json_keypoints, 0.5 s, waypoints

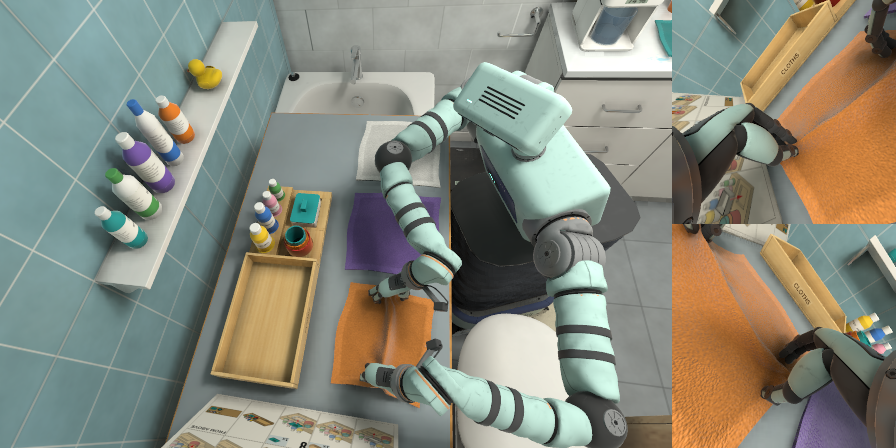R 506 193 817, 0 0 -100, 98 -19 0, 46, tips 13 10 104, 17 68 105, 3 69 105. L 583 365 848, 1 0 -100, -91 41 -1, 1, tips 14 -33 104, 19 -45 106, 3 -47 103. Base. Camera 601 454 1693, -1 -50 -86, -97 21 -11
{"right": {"points": [506.2, 193.0, 936.6, 473.7, 199.4, 816.6, 538.7, 187.0, 816.6], "thumb": [12.6, 9.6, 104.2], "index": [17.3, 68.2, 104.9], "middle": [3.2, 68.5, 104.9]}, "left": {"points": [582.1, 364.9, 968.0, 573.4, 368.9, 847.9, 592.1, 360.5, 848.0], "thumb": [13.8, -32.8, 104.2], "index": [18.7, -44.7, 105.9], "middle": [3.3, -47.1, 103.1]}, "base": [0.0, 0.0, 0.000]}

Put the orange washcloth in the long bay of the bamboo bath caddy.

{"right": {"points": [506.0, 193.0, 930.1, 473.4, 199.4, 810.2, 538.5, 187.1, 810.1], "thumb": [12.8, 9.6, 104.2], "middle": [3.2, 68.6, 104.9]}, "left": {"points": [582.9, 364.6, 968.0, 573.6, 368.7, 848.0, 592.0, 360.7, 848.0], "thumb": [16.0, -58.9, 91.1], "index": [16.2, -25.4, 96.6], "middle": [3.5, -43.8, 101.5]}, "base": [0.2, 0.2, 0.000]}
